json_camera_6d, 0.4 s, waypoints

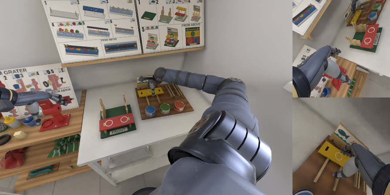R 37 -50 790, 0 72 69, -23 -68 70, 77, tips 16 1 124, 21 92 126, 4 93 125, -13 94 122, -28 94 107. L -407 65 480, 0 72 69, -39 64 -66, 96, tips 15 12 123, 21 -106 124, 4 -106 125, -13 -107 122, -28 -104 102. Base. Head -45 44. Camera 593, 0 -72 -70
{"right": {"position": [0.037, -0.050, 0.790], "rotation": [-0.972, 0.160, -0.171, -0.234, -0.676, 0.698], "gripper": 0.077, "thumb": [0.016, 0.001, 0.124], "index": [0.021, 0.092, 0.126], "middle": [0.004, 0.093, 0.125], "ring": [-0.013, 0.094, 0.122], "little": [-0.028, 0.094, 0.107]}, "left": {"position": [-0.407, 0.065, 0.480], "rotation": [0.921, 0.271, -0.280, -0.390, 0.640, -0.663], "gripper": 0.096, "thumb": [0.015, 0.012, 0.123], "index": [0.021, -0.106, 0.124], "middle": [0.004, -0.106, 0.125], "ring": [-0.013, -0.107, 0.122], "little": [-0.028, -0.104, 0.102]}, "base": [0.000, 0.000, 0.000], "head": [-0.787, 0.769]}

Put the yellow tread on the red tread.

{"right": {"position": [0.029, -0.061, 0.832], "rotation": [-0.972, 0.162, -0.169, -0.234, -0.682, 0.693], "gripper": 0.077, "thumb": [0.016, 0.001, 0.124], "index": [0.021, 0.092, 0.125], "middle": [0.004, 0.092, 0.125], "ring": [-0.013, 0.094, 0.122], "little": [-0.028, 0.093, 0.107]}, "left": {"position": [-0.407, 0.065, 0.480], "rotation": [0.921, 0.271, -0.280, -0.390, 0.640, -0.662], "gripper": 0.096, "thumb": [0.015, 0.012, 0.123], "index": [0.021, -0.106, 0.124], "middle": [0.004, -0.106, 0.125], "ring": [-0.013, -0.107, 0.122], "little": [-0.028, -0.104, 0.102]}, "base": [0.000, 0.000, 0.000], "head": [-0.787, 0.769]}
